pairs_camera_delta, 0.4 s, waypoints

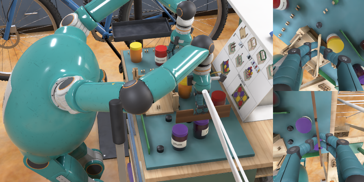R 217 62 1332, 5 86 51, 13 50 -85, 0, tips 0 -8 145, 12 7 147, -12 8 146. L 168 -123 1605, -8 76 65, 78 45 -44, 0, tips 0 9 145, 12 -7 146, -12 -7 146. Base. Camera 1935, -4 -79 -62

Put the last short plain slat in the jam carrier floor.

R: position x=+0 y=+0 z=+0 thumb thumb_x=+0 thumb_y=+26 thumb_z=-16 index index_x=+0 index_y=-26 index_z=-15 middle middle_x=+0 middle_y=-21 middle_z=-11 | L: position x=-39 y=+69 z=-83 rotation rx=+0.5 ry=+24.4 rz=+21.3 thumb thumb_x=+0 thumb_y=-27 thumb_z=-16 index index_x=+0 index_y=+22 index_z=-12 middle middle_x=+0 middle_y=+20 middle_z=-11 | base forward=+0 left=+0 turn_left=+0.0
